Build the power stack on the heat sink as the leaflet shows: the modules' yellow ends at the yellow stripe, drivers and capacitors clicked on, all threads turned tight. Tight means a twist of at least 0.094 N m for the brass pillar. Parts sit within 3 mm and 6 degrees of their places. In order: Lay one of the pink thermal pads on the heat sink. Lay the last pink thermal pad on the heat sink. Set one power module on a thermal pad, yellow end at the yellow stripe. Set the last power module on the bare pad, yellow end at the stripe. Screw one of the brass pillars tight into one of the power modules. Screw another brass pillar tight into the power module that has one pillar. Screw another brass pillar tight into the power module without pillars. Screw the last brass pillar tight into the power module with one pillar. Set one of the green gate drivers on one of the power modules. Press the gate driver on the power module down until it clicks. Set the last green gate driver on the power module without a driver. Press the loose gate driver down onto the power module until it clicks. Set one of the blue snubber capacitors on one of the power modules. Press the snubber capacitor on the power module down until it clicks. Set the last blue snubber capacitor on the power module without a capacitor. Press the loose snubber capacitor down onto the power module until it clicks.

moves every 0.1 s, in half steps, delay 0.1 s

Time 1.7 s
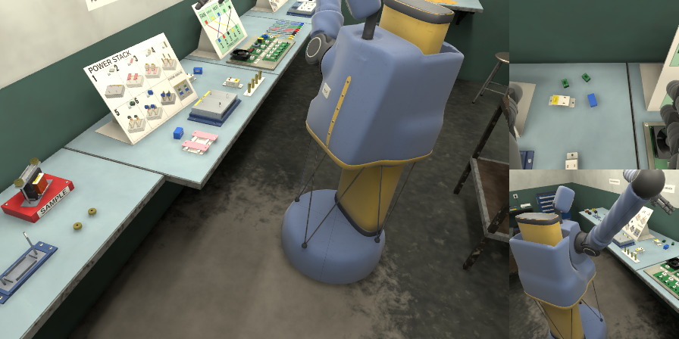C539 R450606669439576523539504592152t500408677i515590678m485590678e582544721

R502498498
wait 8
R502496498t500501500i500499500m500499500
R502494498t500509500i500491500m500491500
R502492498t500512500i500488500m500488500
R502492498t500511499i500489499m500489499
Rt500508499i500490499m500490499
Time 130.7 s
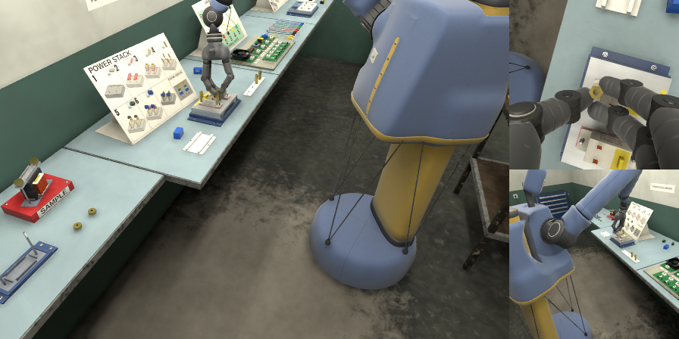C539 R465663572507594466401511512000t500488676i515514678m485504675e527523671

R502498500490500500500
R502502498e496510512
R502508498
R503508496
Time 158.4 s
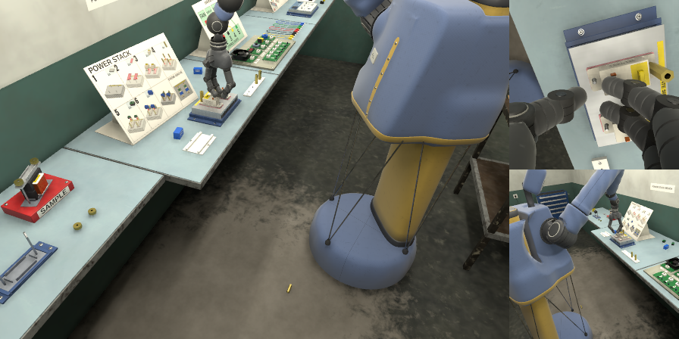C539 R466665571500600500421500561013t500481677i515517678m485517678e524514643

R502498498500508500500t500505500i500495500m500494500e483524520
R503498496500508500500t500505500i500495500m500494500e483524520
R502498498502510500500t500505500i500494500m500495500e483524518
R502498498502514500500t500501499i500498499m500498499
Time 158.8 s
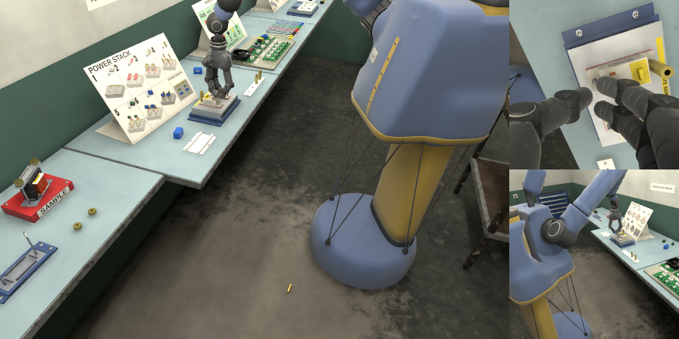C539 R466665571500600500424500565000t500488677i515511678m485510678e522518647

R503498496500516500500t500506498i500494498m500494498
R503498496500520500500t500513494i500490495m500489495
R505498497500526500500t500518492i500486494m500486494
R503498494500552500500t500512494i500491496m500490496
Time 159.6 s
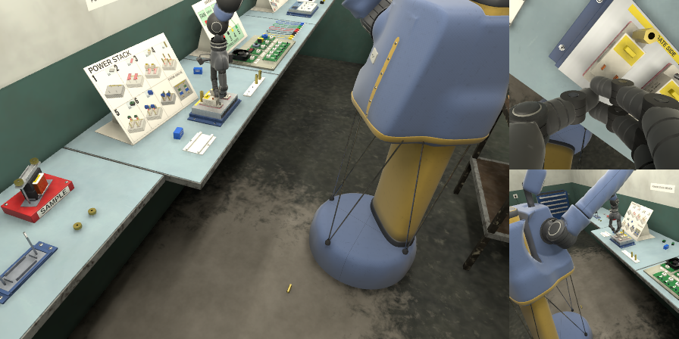C539 R467666570500600500478500597000t500493675i515505677m485505677e518525653

R499498492500604500500e479536517
R499498494500604500500t500501500e481534515
R497498495502604500500i500499500m500499500
R497498493502604500500t500501500
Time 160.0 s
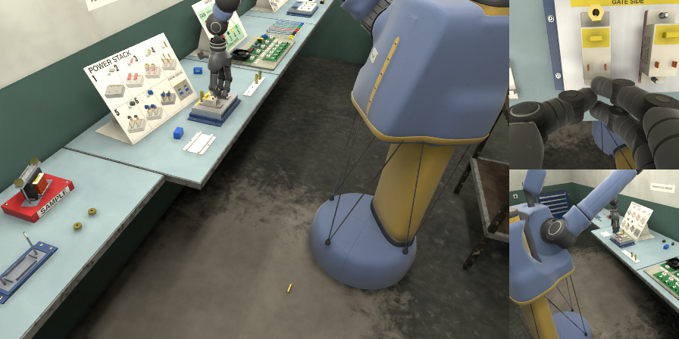C539 R466666569500600500551500586000t500492675i515506677m485506677e515531656

R497498495500604500500e482536513
R496498497500604500500
R496496497502604500500
R496498499502604500500e486532510
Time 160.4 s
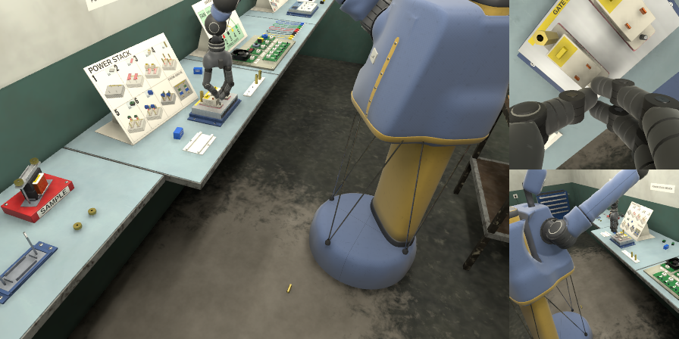C539 R465666568500600499593500537000t500492675i515506677m485505678e512538659

R496498499500604500500
R496498501500604500500e488530512
R497498504502606500500
R497498504502606500500
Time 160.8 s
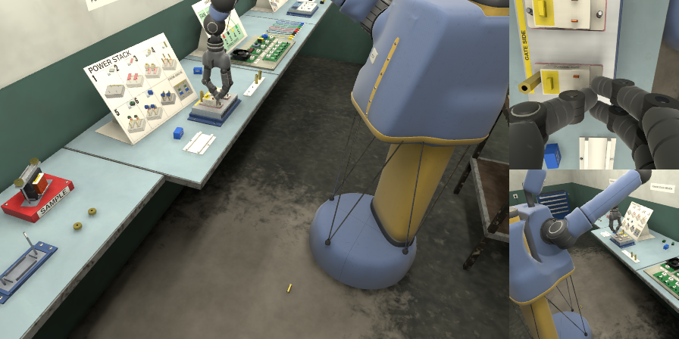C539 R464666568500600499589500455000t500492676i515506677m485505678e509544662

R499498504500606500500e490532515
R499498504500602500500
R501498504500600500500e492524511
R503498505502600500500
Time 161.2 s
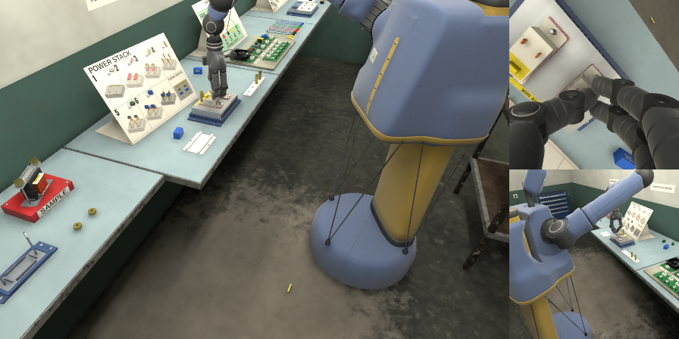C539 R463666570500600500534500406000t500492676i515506677m485505678e507550665

R503496505502600500500
R506498503500600500500e494528513
R506498503500600500500
R508498503500600500500
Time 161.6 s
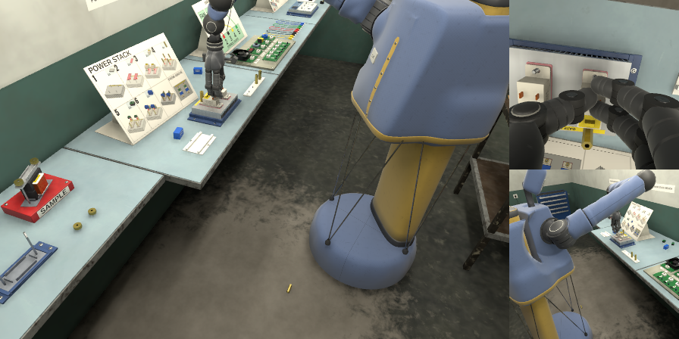C539 R463666571500600500463500407000t500492676i515506677m485505678e506554667

R508498501500600500500e494522509
R508498501502596500500e497512506
R506496499502580500500e503490496
R507498497500560500500e509470491
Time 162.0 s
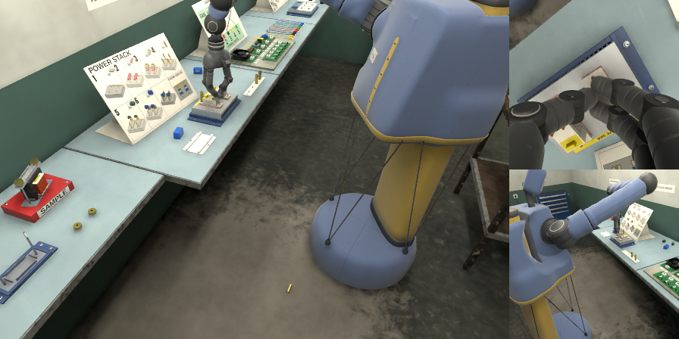C539 R464666572500600500411500454000t500492676i515506677m485505678e505558669

R504496499500532500500
R504496499500512500500
hold
hold
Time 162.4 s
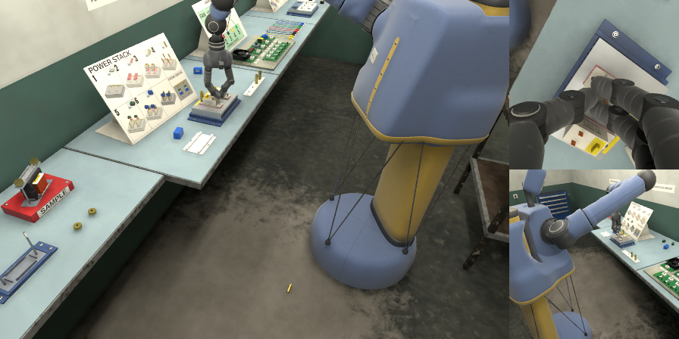C539 R465666572500600500402500480000t500492676i515506677m485505678e507554668

R502496498500496500500e503488494
R502494498500494500500t500498500i500503500m500502500e507478493
R503494496500490500500t500492501i500509501m500509501e507476491
R502496498500488500500t500488501i500513501m500513501e507480493
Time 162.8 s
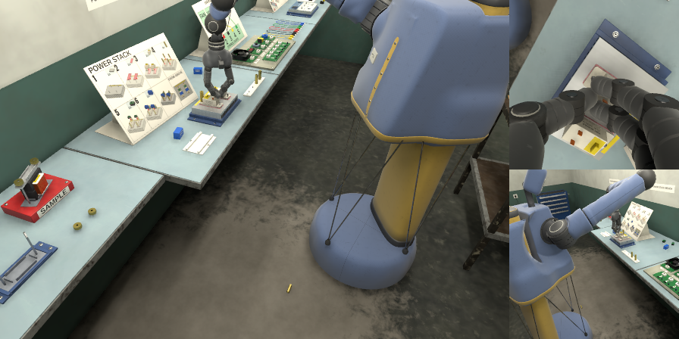C539 R465665572500600500402500479000t500492675i515506677m485506678e508551667

R500496500500476500500t500490501
R500496500500462500500
R498498498500436500500e503488492
R497498495500414500500
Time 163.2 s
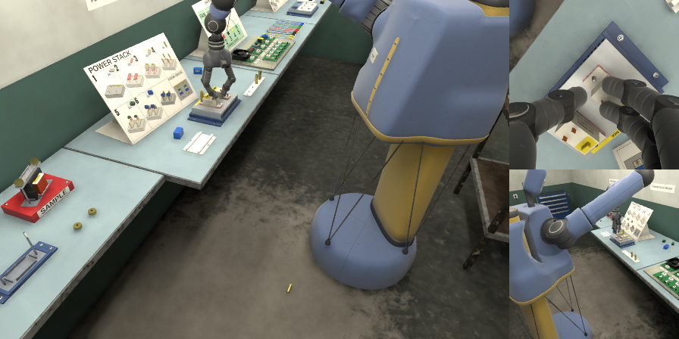C539 R465665572500600500406500466014t500481677i515518678m485517678e509547666

R497496493500406502500
R497496493500408500500
R499498494498410500500
R499498494498406500500
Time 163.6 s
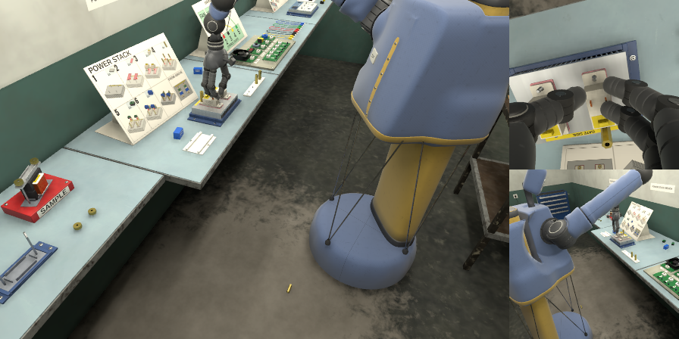C539 R463665571500600500449500414017t500480677i515519678m485519679e510543663

R499496494500402500500e504480485
R501496492500398500500
R504496490500396502500e507474479
R503498492500394502500e509474479
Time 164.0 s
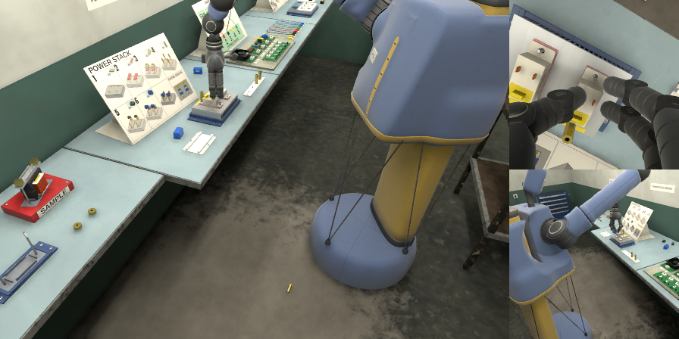C539 R463665570500600500516500401017t500480677i515519678m485519679e511539660

R503496492500394500500e511472480
R507498493500394500500e509476479
R507496493498394500500e511474480
R509496495498396500500e511474481
